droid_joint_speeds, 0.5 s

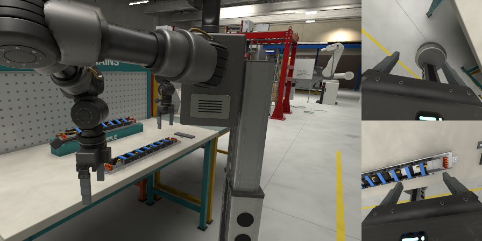R joints 101 85 -122 144 -76 -16 -4, 251 -443 136, 0 0 -100, -50 -86 0, 103. L joints 102 46 -123 139 -67 -13 5, 353 300 146, 0 0 -100, 12 -99 0, 110. Torso joints 859. Base. Camera 96 847 476, 5 -97 -23, -100 -6 4

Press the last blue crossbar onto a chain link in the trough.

[0.76, -0.04, -0.79, 0.00, 0.09, 0.03, -0.02, 0.00, 0.01, 0.00, -0.01, 0.00, 0.00, 0.01, 0.00, 0.00, -0.002, 0.000, 0.000, 0.000]
